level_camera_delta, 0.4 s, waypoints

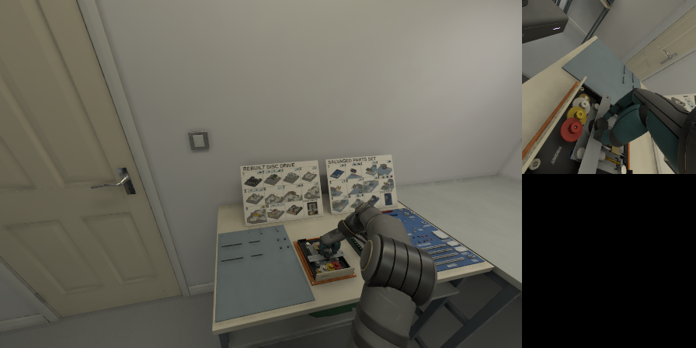R 249 571 451, 0 100 1, -100 0 6, 11, tips 12 19 105, 13 54 106, 5 32 57. Base. Camera 629, 0 46 89, 100 0 0

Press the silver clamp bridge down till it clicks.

R499474500500500500508t501497500i500507500m500502502 B500500500
